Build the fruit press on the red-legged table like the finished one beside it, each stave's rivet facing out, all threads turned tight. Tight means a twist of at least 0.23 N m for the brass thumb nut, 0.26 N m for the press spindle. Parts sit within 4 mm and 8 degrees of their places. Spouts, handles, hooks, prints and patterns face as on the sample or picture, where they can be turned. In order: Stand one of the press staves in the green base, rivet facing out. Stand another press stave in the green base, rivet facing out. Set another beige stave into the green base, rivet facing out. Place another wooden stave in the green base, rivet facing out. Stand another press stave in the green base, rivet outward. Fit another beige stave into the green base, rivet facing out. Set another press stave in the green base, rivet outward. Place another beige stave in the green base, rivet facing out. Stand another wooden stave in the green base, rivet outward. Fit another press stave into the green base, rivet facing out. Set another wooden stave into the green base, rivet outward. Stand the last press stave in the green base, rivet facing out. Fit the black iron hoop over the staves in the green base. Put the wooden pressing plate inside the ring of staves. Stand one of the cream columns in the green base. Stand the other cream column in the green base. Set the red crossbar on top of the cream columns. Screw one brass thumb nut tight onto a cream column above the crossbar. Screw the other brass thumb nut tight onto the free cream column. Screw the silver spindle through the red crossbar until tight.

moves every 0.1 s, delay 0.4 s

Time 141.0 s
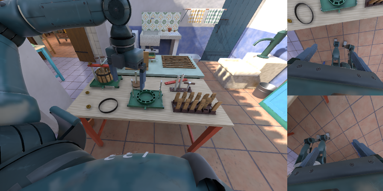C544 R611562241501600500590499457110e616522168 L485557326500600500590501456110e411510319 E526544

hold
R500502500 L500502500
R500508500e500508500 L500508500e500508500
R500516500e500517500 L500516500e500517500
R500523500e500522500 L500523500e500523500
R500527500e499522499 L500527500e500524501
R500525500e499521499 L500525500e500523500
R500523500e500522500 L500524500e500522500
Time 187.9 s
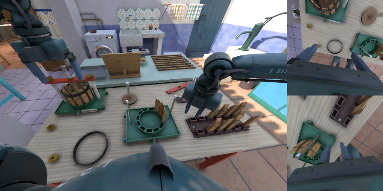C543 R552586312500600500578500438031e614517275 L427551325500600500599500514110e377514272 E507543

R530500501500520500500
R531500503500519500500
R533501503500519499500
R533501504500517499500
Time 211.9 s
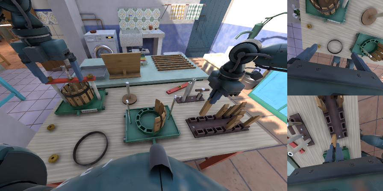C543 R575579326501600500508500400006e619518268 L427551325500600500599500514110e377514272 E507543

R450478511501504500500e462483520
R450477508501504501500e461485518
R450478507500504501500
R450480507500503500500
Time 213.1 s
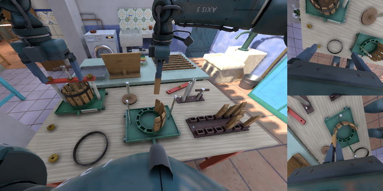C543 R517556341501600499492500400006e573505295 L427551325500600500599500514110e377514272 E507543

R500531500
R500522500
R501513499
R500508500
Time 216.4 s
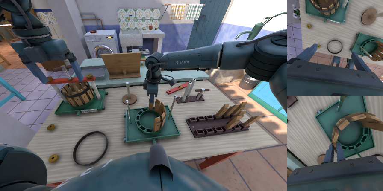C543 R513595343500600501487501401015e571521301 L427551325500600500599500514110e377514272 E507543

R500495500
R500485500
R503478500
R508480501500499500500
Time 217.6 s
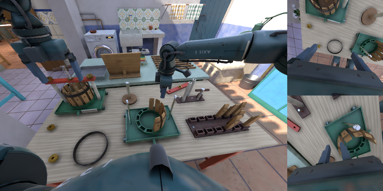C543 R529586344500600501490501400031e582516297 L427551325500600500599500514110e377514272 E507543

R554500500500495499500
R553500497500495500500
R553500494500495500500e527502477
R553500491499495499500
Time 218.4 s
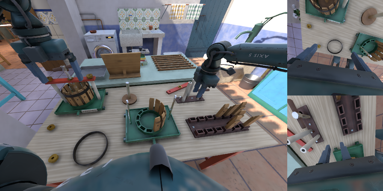C543 R574586344499600501504501400031e609519281 L427551325500600500599500514110e377514272 E507543

R545501489500497499500
R537502491499498500500e510503484
R527504493e506501490
R516506496500499499500
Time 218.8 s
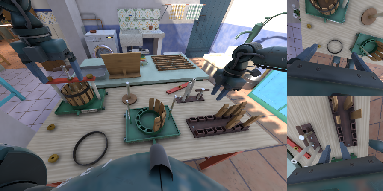C543 R596586338499600500510501401031e619522270 L427551325500600500599500514110e377514272 E507543

R507507498
R502506500
R500505500
R500503500
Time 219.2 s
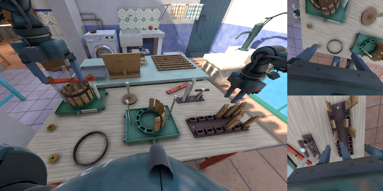C543 R610587334499600500513500401031e624524262 L427551325500600500599500514110e377514272 E507543

hold
hold
R500510500
R500519500
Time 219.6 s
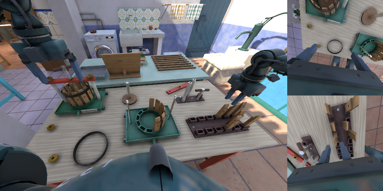C543 R611590334500600500514500401031e625525262 L427551325500600500599500514110e377514272 E507543

R500525499
R500524499
R500517500
R500509500
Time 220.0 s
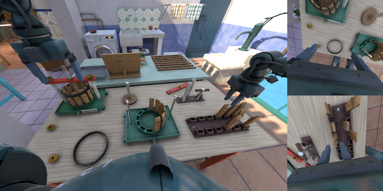C543 R611593334500600500514500401031e625526262 L427551325500600500599500514110e377514272 E507543

hold
R500501500500500501500
R500500500500500501469
hold
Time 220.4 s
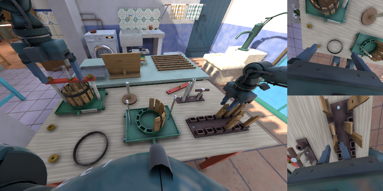C543 R611601334500600500514500401031e625529263 L427551325500600500599500514110e377514272 E507543

hold
hold
R500501501
hold
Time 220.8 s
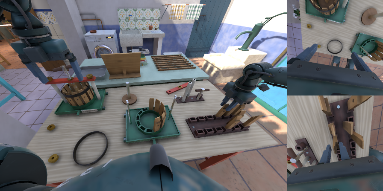C543 R611602334500600500514500401022e625530263 L427551325500600500599500514110e377514272 E507543

R500499500
R500489500
R499477500
R491470498
R480470495500501500500
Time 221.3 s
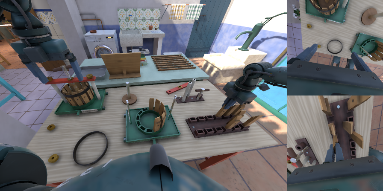C543 R611601334500600500514500401006e625529263 L427551325500600500599500514110e377514272 E507543

R467473492500502499500e497485499
R457475490500502500500e494483503
R451478488500503500500
R450480488500503500500
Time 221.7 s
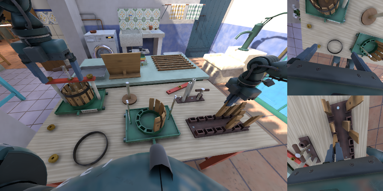C543 R611595334500600500514500401006e625527262 L427551325500600500599500514110e377514272 E507543

R450481488500503500500
R450481488499503501500
R450482488499503501500e485483514
R450481488500503500500e482480514
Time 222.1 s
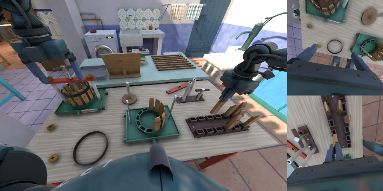C543 R593582330500600501510501401006e623521262 L427551325500600500599500514110e377514272 E507543

R450481488500504500500e480481515
R450481488500504501500e478483516
R450481488500504501500e475481516
R450481487500503500500e472480516
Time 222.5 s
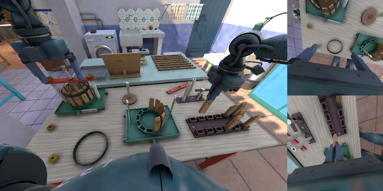C543 R572574325500600500506500400006e618515267 L427551325500600500599500514110e377514272 E507543

R450481487500503500500e469481515
R450482488500504501500e467481514
R451482488500504501500
R452483488500503500500
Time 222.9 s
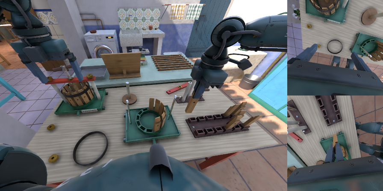C543 R550566320500600500500500400006e608506274 L427551325500600500599500514110e377514272 E507543

R455490489500503500500
R460499490500503501500
R468514492500502501500
R477527494500502501500e479504511
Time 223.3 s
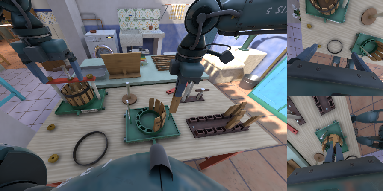C543 R529558315500600500495500400006e594498280 L427551325500600500599500514110e377514272 E507543

R487539497500502500500e486508511
R494544499500502500500e492512512
R499544499500502501500e495515512
R500539499e496514510
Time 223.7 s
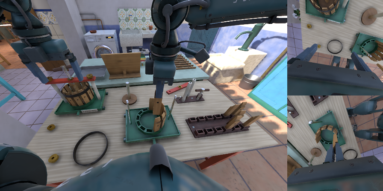C543 R513557311500600500491500400006e581495285 L427551325500600500599500514110e377514272 E507543

R500529500
R500520500500501500500
R500512500
R500508500
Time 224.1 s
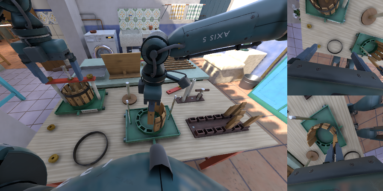C543 R508576310500600500488500401006e576500290 L427551325500600500599500514110e377514272 E507543

R500504500
R500502500
hold
hold
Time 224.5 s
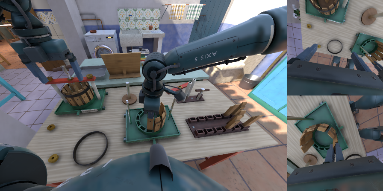C543 R508585310500600500487500401006e575503293 L427551325500600500599500514110e377514272 E507543

hold
R499500500
R498502499
R497505499499499499500
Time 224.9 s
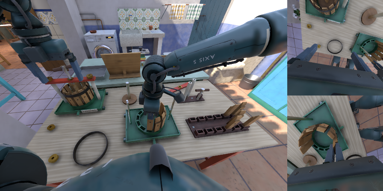C543 R508587310500600500486500401006e575504293 L427551325500600500599500514110e377514272 E507543

R499506500
R500506500500500500500
R500506500
R500506500
R500506500
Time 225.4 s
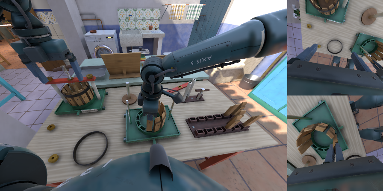C543 R507588310501600499487499401006e574505294 L427551325500600500599500514110e377514272 E507543

R500505500
R500505500
R500506500
R500506500
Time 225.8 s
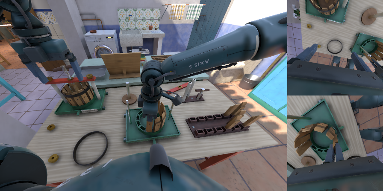C543 R508590310500600500487500401006e573506295 L427551325500600500599500514110e377514272 E507543

R500506500
R500506500
R500506500
hold
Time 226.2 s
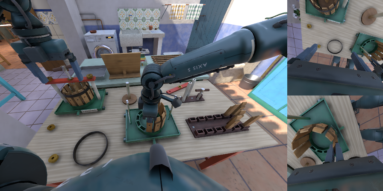C543 R508593310500600500487500401006e573507295 L427551325500600500599500514110e377514272 E507543

hold
hold
R500500500500500500525
hold
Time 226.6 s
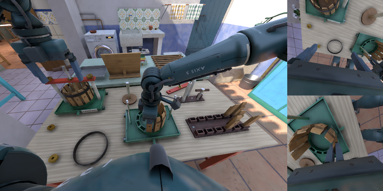C543 R508595310500600500487500401006e573508296 L427551325500600500599500514110e377514272 E507543

hold
hold
hold
hold
R500496500
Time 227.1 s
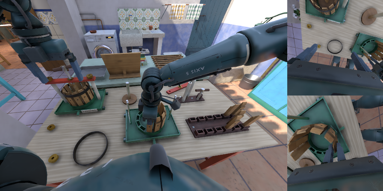C543 R508595310500600500487500401017e572508296 L427551325500600500599500514110e377514272 E507543

R500485500
R502477501
R509479501
R520486502500499500500
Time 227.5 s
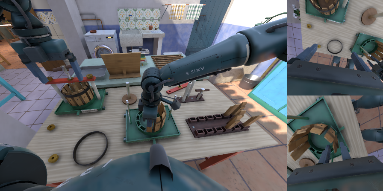C543 R508595310500600500487500401031e572508296 L427551325500600500599500514110e377514272 E507543

R536493502500498500500e532495486
R548497503500497500500e542498481
R554499504500496500500e546503478
R556500504500496499500e546506476
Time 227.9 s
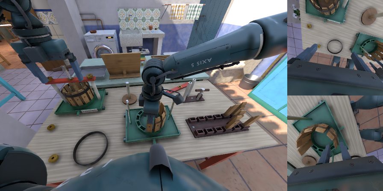C543 R509588310500600500487500401031e576505294 L427551325500600500599500514110e377514272 E507543

R556499504500496499500e545508473
R556499503500496499500e542510470
R556500504500496500500e539512468
R556500504500495500500e536513467
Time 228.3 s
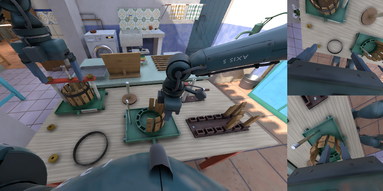C543 R524586311500600500490500400031e592505286 L427551325500600500599500514110e377514272 E507543

R556500504500495499500e532514467
R556500503500495499500e528518468
R556500504500496499500e527525468
R556500504500496500500
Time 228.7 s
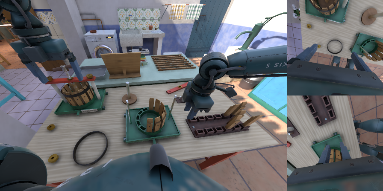C543 R551586312500600500497500400031e611509274 L427551325500600500599500514110e377514272 E507543

R556500503499496500500
R555499503500496499500
R554500504500496499500
R550501504500496499500
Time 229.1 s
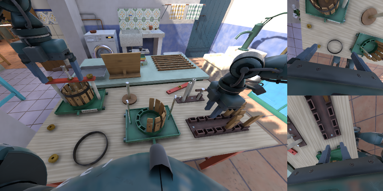C543 R575586313500600500505500400031e624517259 L427551325500600500599500514110e377514272 E507543

R543502503
R532503502500498500500
R520505501
R511507501
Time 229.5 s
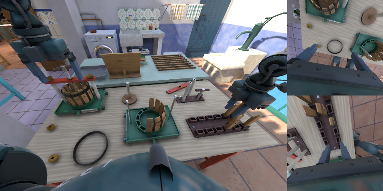C543 R598586314499600500510500401031e630525248 L427550325500600500599500514110e377514272 E507543

R504507501
R501505500
R500503500
hold
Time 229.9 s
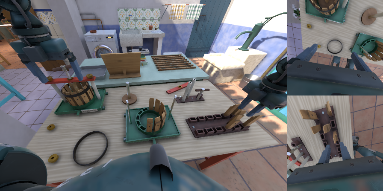C543 R612587315499600500514500401031e632528244 L427550325500600500599500514110e377514272 E507543

hold
hold
R498509500
R498519500
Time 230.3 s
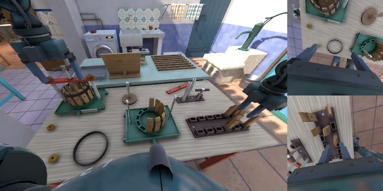C543 R614589315499600500514500401031e632529244 L427550325500600500599500514110e377514272 E507543

R498525500
R499524500
R499518500
R500510500
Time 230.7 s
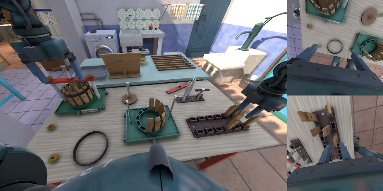C543 R613592315500600500513500401031e632529244 L427550325500600500599500514110e377514272 E507543

hold
hold
R500500500500500500469
hold
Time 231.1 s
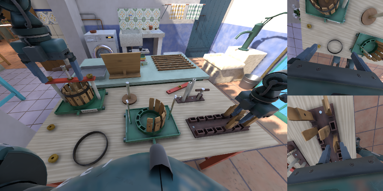C543 R613601315500600500514500401031e632531245 L427550325500600500599500514110e377514272 E507543

hold
hold
hold
hold
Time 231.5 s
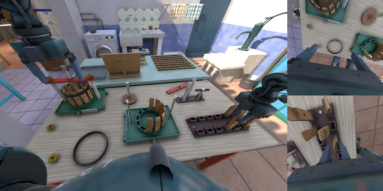C543 R613601315500600500514500401029e632531245 L427550325500600500599500514110e377514272 E507543

R500498500
R500487500
R498473500
R490464500500502500500
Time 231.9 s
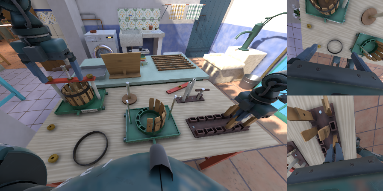C543 R613601315500600500514500401006e632531245 L427550325500600500599500514110e377514272 E507543

R480462500500504500500
R466467499500506500500
R455473498500507499500e493483514
R448479498500507500500e490480519
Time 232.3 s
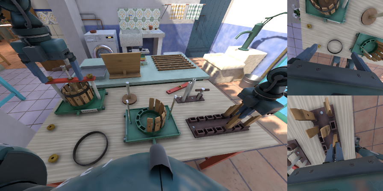C543 R612594315500600500513500401006e632530244 L427550325500600500599500514110e377514272 E507543

R446482499500508500500
R445484499500509501500
R445484498500509501500
R445484498500510501500e479477527
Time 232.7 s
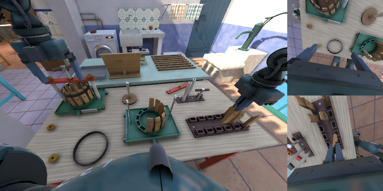C543 R597580315501600500504500400006e630525248 L427550325500600500599500514110e377514272 E507543

R445483499500510500500
R445483499500510500500
R445483498500510501500
R446483498500511501500e466477524
